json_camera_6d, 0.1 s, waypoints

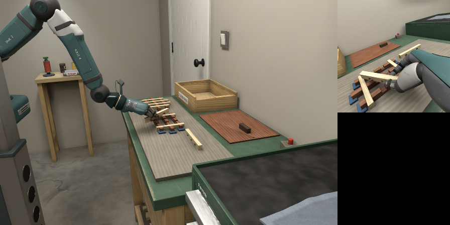R -69 11 1163, 54 39 75, 76 17 -63, 0, tips 15 35 124, 16 59 125, 6 41 63. Base. Camera 465, -4 -94 -34
{"arm": {"position": [-0.069, 0.011, 1.163], "rotation": [0.375, -0.906, 0.198, 0.755, 0.175, -0.632], "gripper": 0.000, "thumb": [0.015, 0.035, 0.124], "index": [0.016, 0.059, 0.125], "middle": [0.006, 0.041, 0.063]}, "base": [0.000, 0.000, 0.000]}

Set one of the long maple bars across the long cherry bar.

{"arm": {"position": [-0.068, 0.011, 1.162], "rotation": [0.375, -0.907, 0.192, 0.754, 0.178, -0.632], "gripper": 0.000, "thumb": [0.016, 0.046, 0.120], "index": [0.018, 0.049, 0.121], "middle": [0.005, 0.041, 0.063]}, "base": [0.149, -0.018, -0.250]}
